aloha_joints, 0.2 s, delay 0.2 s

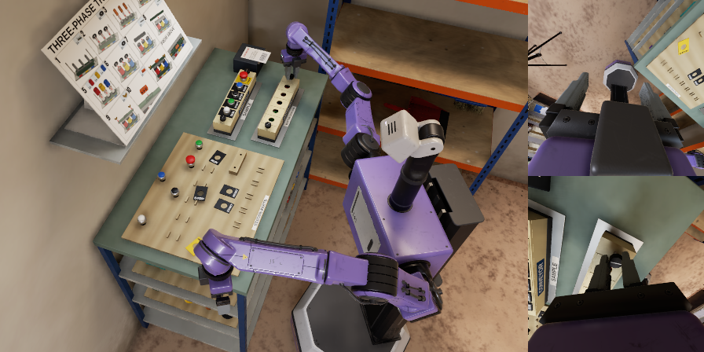R joints 116 113 91 61 -62 -132 -103, 161 -808 99, 2 -2 -100, -99 -12 -2, 23. L joints 148 5 24 61 20 -111 55, 564 162 320, 0 0 -100, 0 -100 0, 94. Torso joints 725. Base. Camera 568 611 1397, -13 -58 -81, -98 18 3
[2.591, 0.084, 0.422, 1.064, 0.346, -1.939, 0.953, 1.00, 2.025, 1.970, 1.582, 1.063, -1.087, -2.312, -1.804, 0.25, 0.725, 0.000, 0.000, 0.000]

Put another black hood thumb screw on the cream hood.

[2.593, 0.080, 0.424, 1.065, 0.348, -1.940, 0.956, 1.00, 2.029, 1.977, 1.579, 1.056, -1.100, -2.302, -1.825, 0.13, 0.725, 0.000, 0.000, 0.000]
